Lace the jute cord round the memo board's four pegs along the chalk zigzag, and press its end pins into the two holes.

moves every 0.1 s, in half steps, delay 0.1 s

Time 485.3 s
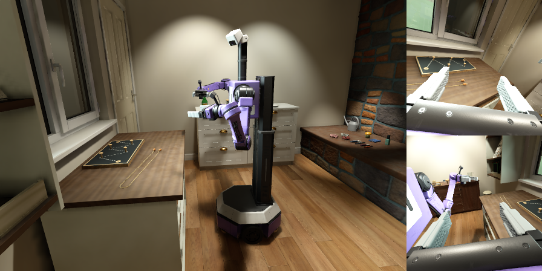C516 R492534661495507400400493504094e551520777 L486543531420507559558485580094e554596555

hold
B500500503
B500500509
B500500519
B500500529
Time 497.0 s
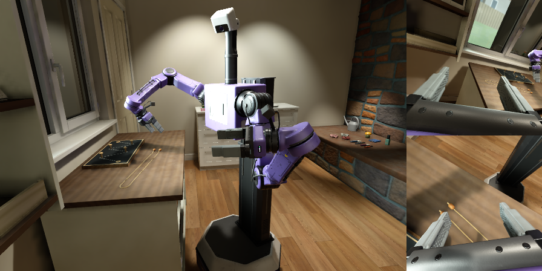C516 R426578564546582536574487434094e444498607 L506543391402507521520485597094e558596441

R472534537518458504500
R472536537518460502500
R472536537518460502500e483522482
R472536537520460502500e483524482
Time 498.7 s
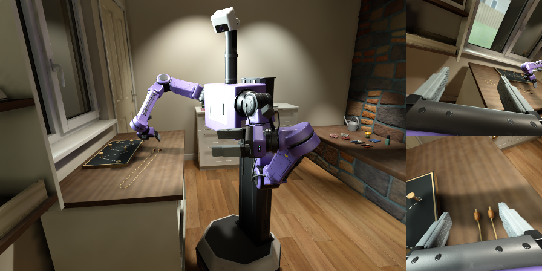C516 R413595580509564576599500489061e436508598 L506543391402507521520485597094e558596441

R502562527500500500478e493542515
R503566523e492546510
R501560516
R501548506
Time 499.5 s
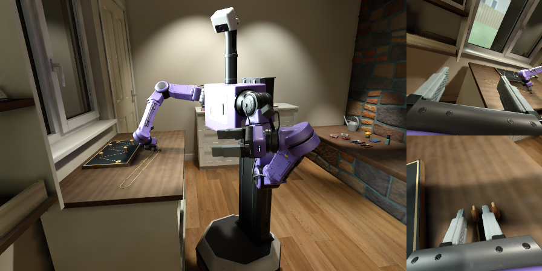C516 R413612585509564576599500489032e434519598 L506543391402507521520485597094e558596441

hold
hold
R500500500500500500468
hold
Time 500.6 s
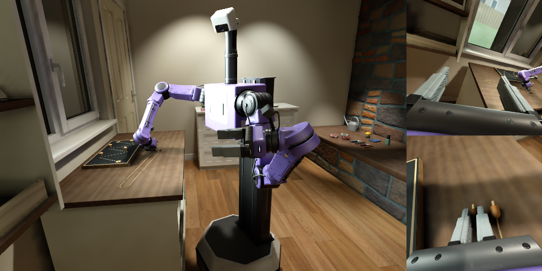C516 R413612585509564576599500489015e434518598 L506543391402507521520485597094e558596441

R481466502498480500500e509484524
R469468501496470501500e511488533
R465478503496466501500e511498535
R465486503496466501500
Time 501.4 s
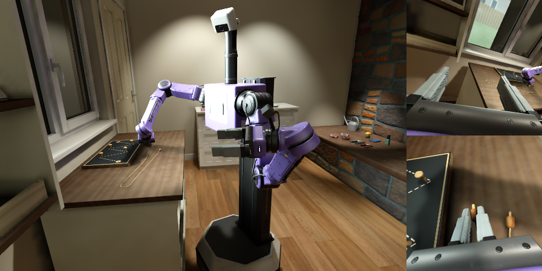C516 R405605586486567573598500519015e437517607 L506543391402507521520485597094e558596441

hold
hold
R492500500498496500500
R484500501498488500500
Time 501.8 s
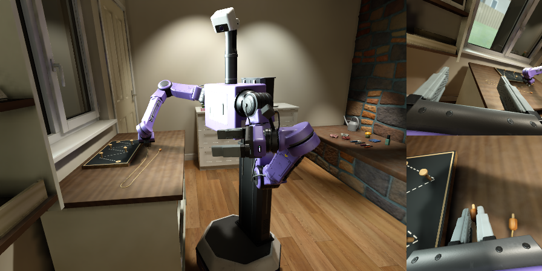C516 R404605586484567572598500521015e437517608 L506543391402507521520485597094e558596441

R469498501496478499500
R457500501496466499500
R446500503494460499500
R442502502494456499500e519520545
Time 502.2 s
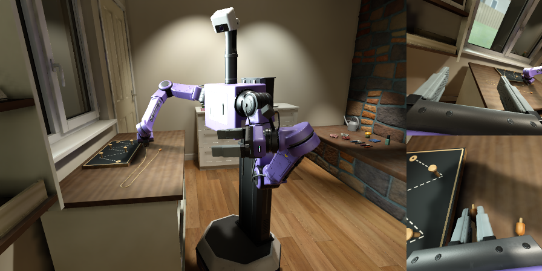C516 R398605586474569567593500536015e439518612 L506543391402507521520485597094e558596441

R438502503494456499500
R432502502495454497500
R418502503495456497500
R405500502495456497500
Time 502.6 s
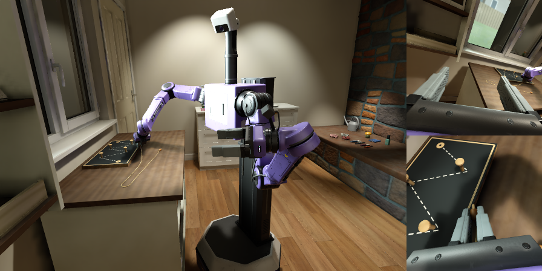C516 R386606586459572556580500560015e442521619 L506543391402507521520485597094e558596441

R396500500497462497500e501512504
R389500492497470497500e491510486
R390500480496478499500e476512460
R391500466496484499500e468510440
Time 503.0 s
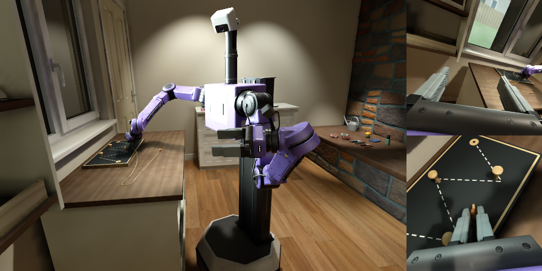C516 R368606586450574544565499576015e441523617 L506543392402507521520485597094e558596441

R393500456498484500500e468510430
R393498456500482502500e471518428
R392498462501478504500
R391498474501474504500
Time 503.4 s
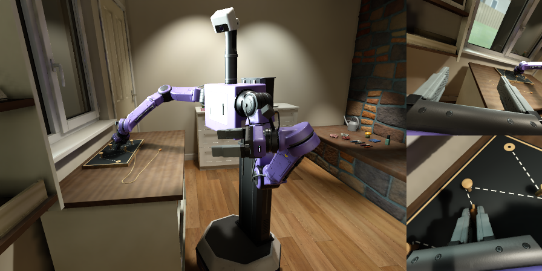C516 R348606579446575538557499582015e435526604 L506543391402507521520485597094e558596441

R393498501501474504500
R401498532501476506500
R424498567501484506500
R452498590
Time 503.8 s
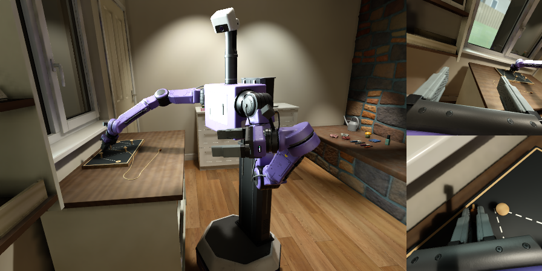C516 R330606581439573531544499590015e433532596 L506543391402507521520485597094e558596441

R492498603500506502500e511504545
R527498600498520500500e517490563
R564498582498532498500e521476572
R590498556497540495500e524472571 L502500500
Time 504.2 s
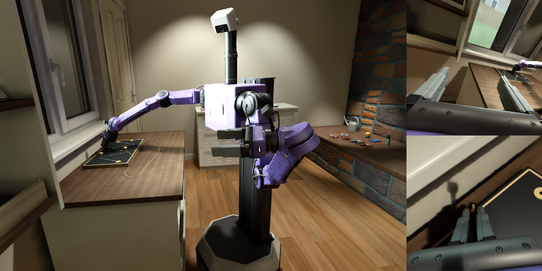C516 R329606598440572533548500588015e436531606 L506543391402507521520485597094e558596441

R607502525497542495500
R613502500495540493500
R614502484495534493500
R615502478495526493500
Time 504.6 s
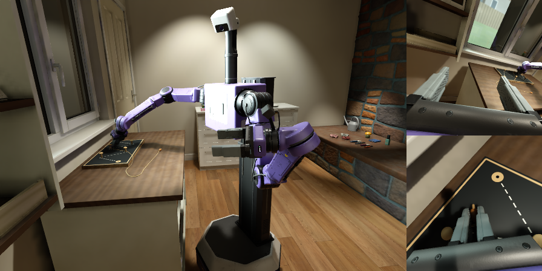C516 R348606602451575544568501574015e440526616 L506543392402507521520485597094e559596442

R616502482495518493500
R615502490493510492500e537498557
R607502515493506492500
R598502540
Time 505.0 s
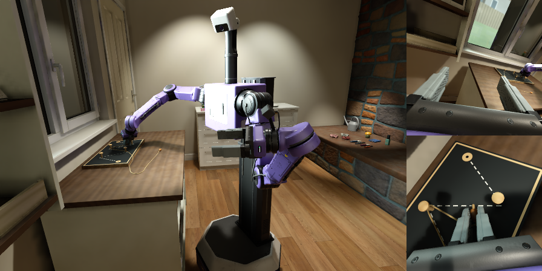C516 R368606600458578546575501566015e447524627 L506543391402507521520485597094e559596442

R575502561497502495500
R553502569
R528502557
R516502540
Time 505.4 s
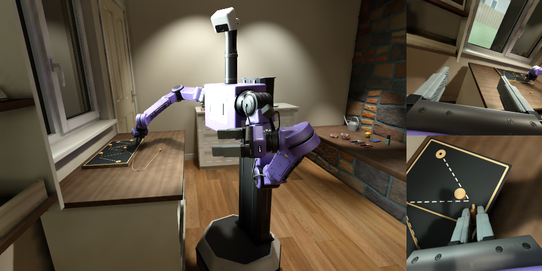C516 R381606610460580545575501566015e459528639 L506543392402507521520485597094e558596441

R506500520
R502500509
hold
hold
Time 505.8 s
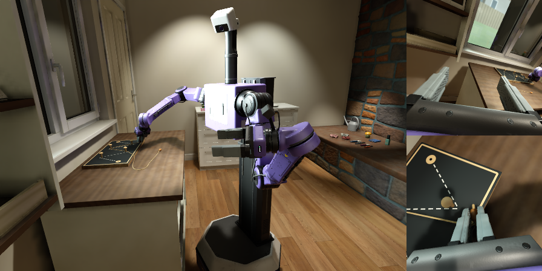C516 R382606614460580545575500566015e461528640 L506543391402507521520485597094e559596441

R502500509496504499500
R504498517493510503500
R507496532487518505500
R511496543481524510500
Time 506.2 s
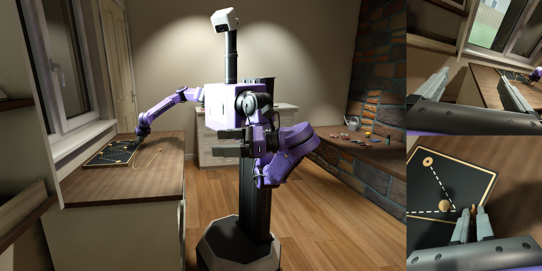C516 R383606616462581544579504562015e463529642 L506543391402507521520485597094e559596441

R515496554477530511500
R516496559475534513500
R517496561475534513500
R517496561475534513500
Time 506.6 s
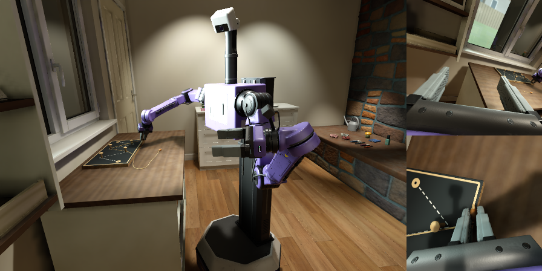C516 R386605627464585539588518543015e474534648 L506543392402507521520485597094e559596441

R515496561475534513500
R515496561475534511500
R513496560475534511500
R512496560475534513500
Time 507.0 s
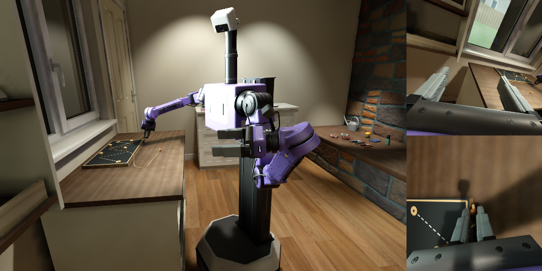C516 R388605638465588532593530519015e484539651 L506543392402507521520485597094e559596441

R505496561475534513500
R497496561475534513500
R485496558475532513500
R474496554475534513500
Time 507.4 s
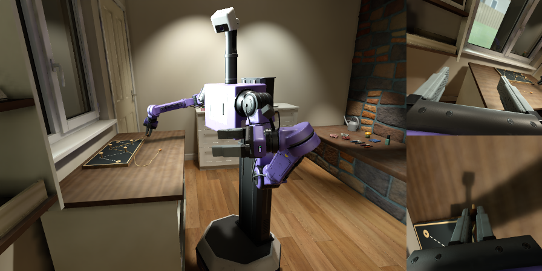C516 R388604648464590525592539494015e489542652 L506543392402507521520485597094e559596441

R464494545475534513500
R457494538475534513500
R450494530475532513500
R446496521475532513500
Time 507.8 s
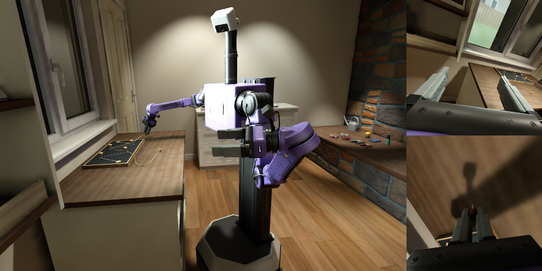C516 R381603656461590518585543468015e485541651 L506543392402507521520485597094e559596441

R441496510475534513500
R439494499475534513500
R439494491475534513500
R442494485475534513500
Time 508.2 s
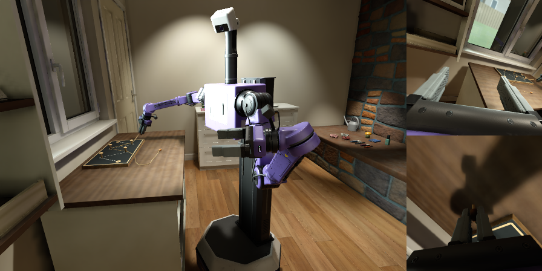C516 R370603657457590512572542444015e475535648 L506543392402507521520485597094e559596441

R442496483475534513500 L500500500
R443498481475534513500
R441498481474532515500
R440498483474532515500
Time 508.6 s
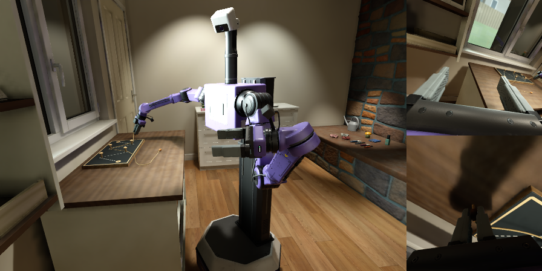C516 R359602654452588508554536424015e466529643 L506543392402507521520485597094e558596442

R440498483475532513500
R440498483473534512500
R441498481475534513500
R441500479475534513500
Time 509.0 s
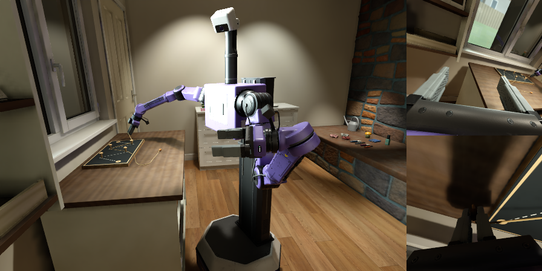C516 R348602650447584504534526410015e456527636 L506543391402507521520485597094e558596442

R446500474475534513500
R452500465475534513500
R467500454475534513500
R479500444475532513500
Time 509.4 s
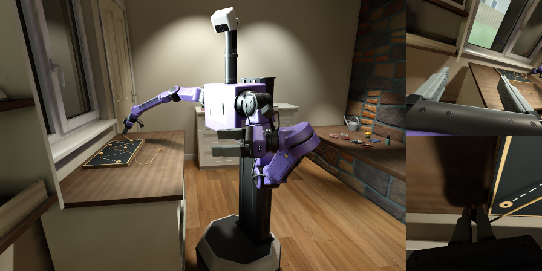C516 R340602644441581503512513402015e449527629 L506543392402507521520485597094e558596442

R488498432479526510500
R493498427486516507500
R496498436493508503500e496482491
R498500454e494488490
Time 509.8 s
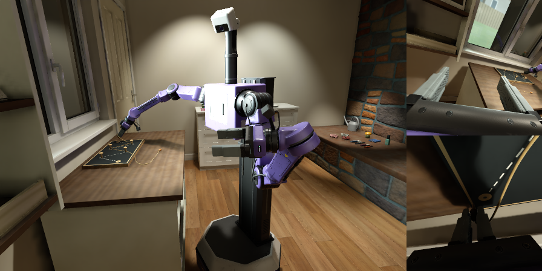C516 R338602632437578503499503400015e448523627 L506543391402507521520485597094e558596442

R499500477e499496496
R500500492e498498498
Re502500500
hold
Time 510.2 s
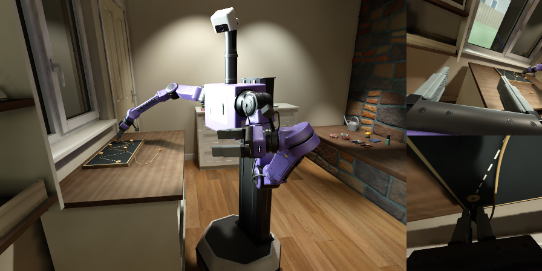C516 R337602629437578503499503400015e448522627 L506543392402507521520485597094e558596441

hold
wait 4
R500506500496500501500
R500514500494500501500
R500520500
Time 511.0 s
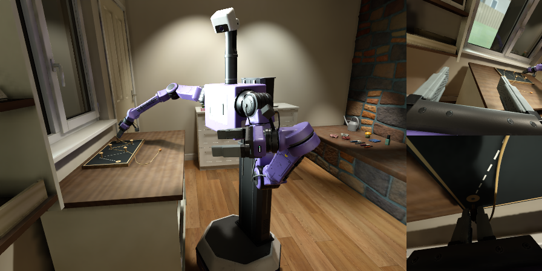C516 R338603629437578501499501400015e448523627 L506543391402507521520485597094e558596441

R500520500496500499500
R500520498
R500518500
R500518500
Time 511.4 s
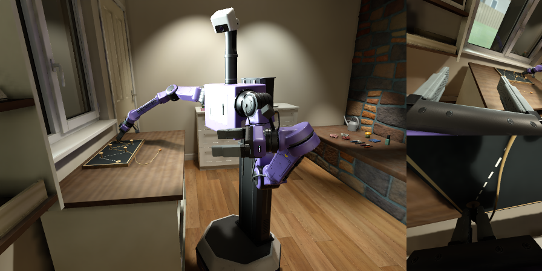C516 R337606629437578500499499400015e447526626 L506543391402507521520485597094e558596441

R500520500
R500522500
R500526500
hold
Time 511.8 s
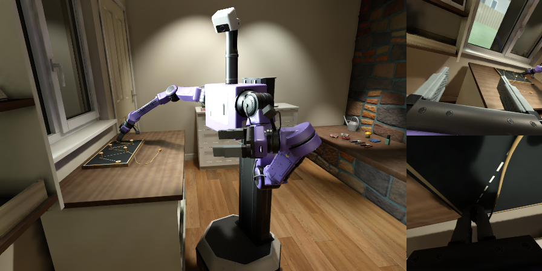C516 R338608629436577500499499400015e446527626 L507543391402507521520485597094e558596441

hold
hold
R500508500500500498510
R502500500500500500508
R510486500
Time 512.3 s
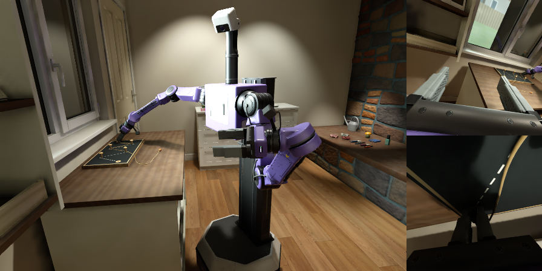C516 R338608629436577500499499400024e446526626 L507543391402507521520485597094e558596441

R524476501
R539464500500500498500
R541460501501500494484
R520460502501500484500
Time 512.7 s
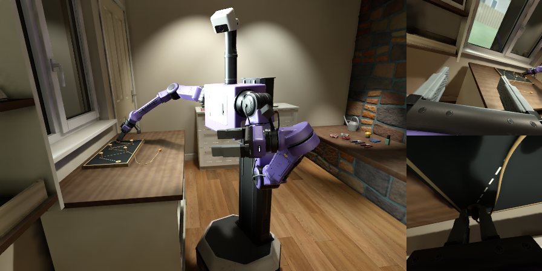C516 R341605629436577500499499400023e450522629 L506543392402507521520485597094e558596441

R493464503502500472495
R469476501501500467500
R458490495500498471500
R458502495500498480500
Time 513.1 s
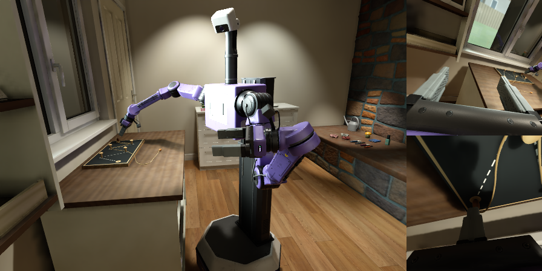C516 R341598630449586501499500400000e445521624 L506543392402507521520485597094e558596441

R468512495499498487500
R482518498499500494500
R492520500
R498516500
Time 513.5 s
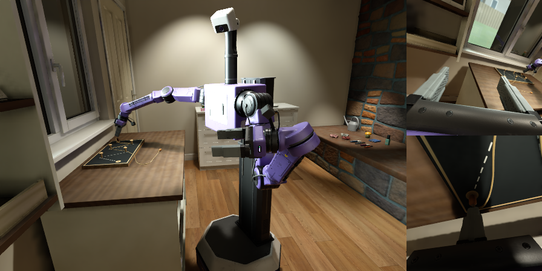C516 R335600629456590500500500400000e439529614 L506543392402507521520485597094e558596441

R500516500
R500514500
R500518500
R500522502
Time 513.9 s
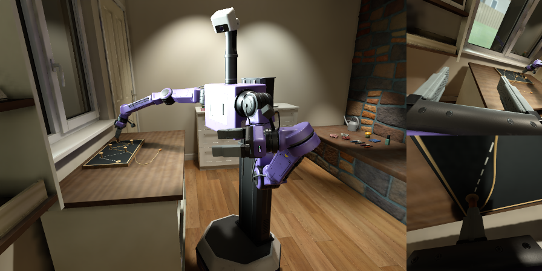C516 R335602629456590500499500400000e439531613 L507543391402507521520485597094e558596441

R500524502
hold
R500518502
hold
